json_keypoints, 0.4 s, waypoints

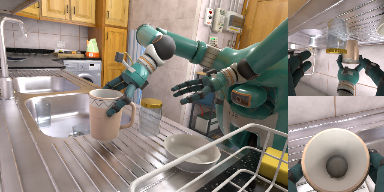R 654 -180 249, 68 -16 -71, -22 -98 2, 80, tips 0 -49 145, 12 48 147, -12 48 147. L 419 -114 268, 72 -54 -45, 60 80 0, 100, tips 0 59 146, 12 -58 147, -12 -58 147. Camera 895 253 417, -63 -73 -26, -77 64 9
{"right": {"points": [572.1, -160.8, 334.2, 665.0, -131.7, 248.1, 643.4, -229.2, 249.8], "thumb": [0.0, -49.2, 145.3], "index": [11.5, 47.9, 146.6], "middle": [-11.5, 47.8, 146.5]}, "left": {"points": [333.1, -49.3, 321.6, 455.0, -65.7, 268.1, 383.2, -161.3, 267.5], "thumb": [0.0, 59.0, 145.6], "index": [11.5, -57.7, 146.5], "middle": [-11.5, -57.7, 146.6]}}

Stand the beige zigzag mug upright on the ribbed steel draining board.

{"right": {"points": [575.8, -147.7, 306.3, 666.0, -121.0, 220.5, 652.1, -205.2, 222.0], "thumb": [0.0, -25.4, 143.2], "index": [11.5, 27.8, 144.7], "middle": [-11.5, 27.5, 144.6]}, "left": {"points": [332.4, -49.7, 321.3, 454.4, -65.9, 267.9, 382.3, -162.0, 267.3], "thumb": [0.0, 59.2, 145.6], "index": [11.5, -58.0, 146.5], "middle": [-11.5, -58.0, 146.5]}}
